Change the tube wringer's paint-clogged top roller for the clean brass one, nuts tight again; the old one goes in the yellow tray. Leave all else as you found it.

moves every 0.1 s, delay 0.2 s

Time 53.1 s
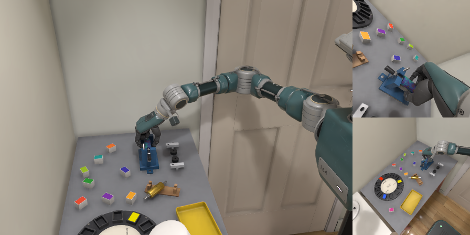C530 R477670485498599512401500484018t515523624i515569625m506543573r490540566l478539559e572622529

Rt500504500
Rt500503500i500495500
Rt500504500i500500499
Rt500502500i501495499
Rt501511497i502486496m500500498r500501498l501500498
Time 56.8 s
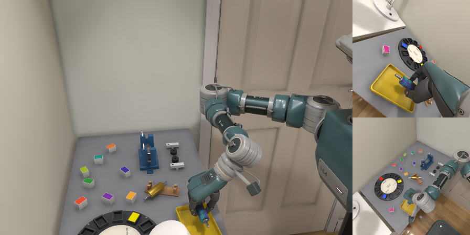C530 R522669404496599512405500470010t516529624i515562625m506545562r490542556l478542551e537624488

hold
R500506500
R499514500
R499519500
R500519499e502509502
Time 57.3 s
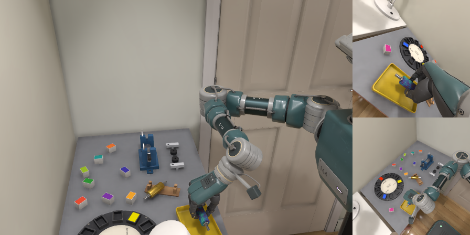C530 R522671403496599512405500470010t516529624i515562625m506545562r490542556l478542551e537625488

R501517499e501505502
R502514499e501505502
R501507500
R501501500
hold
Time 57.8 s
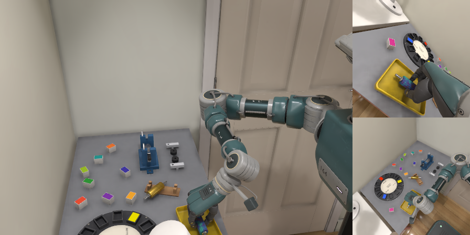C530 R522681403496599512405500470010t516529624i515562625m506545562r490542556l478542551e537629488

hold
R501499499
R501501499
R501503499
R501504499
R501504499
R501504499
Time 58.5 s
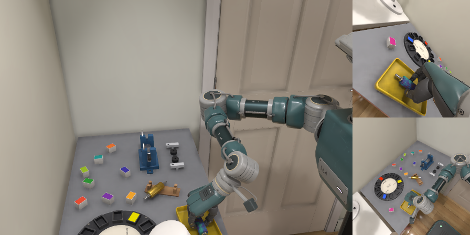C530 R522682404496599512405500470010t516529624i515562625m506545562r490542556l478542551e537630489

R501499499
hold
hold
hold
Rt502523492i504479492r500501500
